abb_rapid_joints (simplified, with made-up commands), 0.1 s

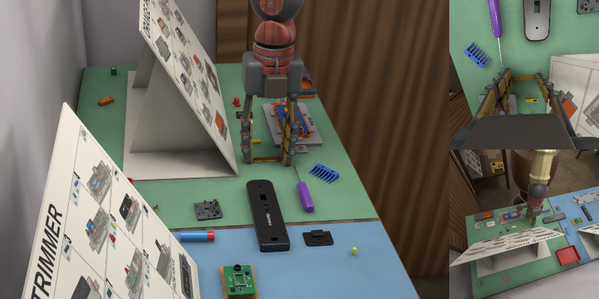R joints 35 26 30 101 0 23 -112, 448 -290 822, 0 0 -100, 97 -23 0, 54. Torso joints 243. Base. Camera 839 571 1418, -29 -80 -53, -94 33 2
MoveAbsJ [34.9,26.0,29.8,101.3,0.0,22.8,-111.7], v10, fine, tool0;
g_MoveTo 53.7;
Set_torso [243.3];
Set_base [0.0,0.0,0.0];

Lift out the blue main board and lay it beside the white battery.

MoveAbsJ [35.1,23.1,28.8,102.7,0.0,25.3,-112.0], v150, fine, tool0;
g_MoveTo 44.0;
